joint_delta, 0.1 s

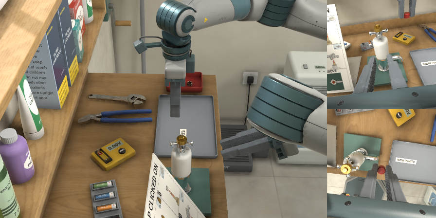R joints 104 9 -87 63 -80 100 -134, 707 -23 1063, 0 0 -100, 15 -99 0, 19. L joints 114 5 -119 137 46 -107 144, 566 43 1010, 90 14 -42, 16 -99 0, 26. Torso joints 642. Base. Camera 554 853 1775, 16 -76 -62, -98 -20 -1

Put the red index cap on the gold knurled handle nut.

R515439511479513508544482 L500500500500500501500500 B500500500
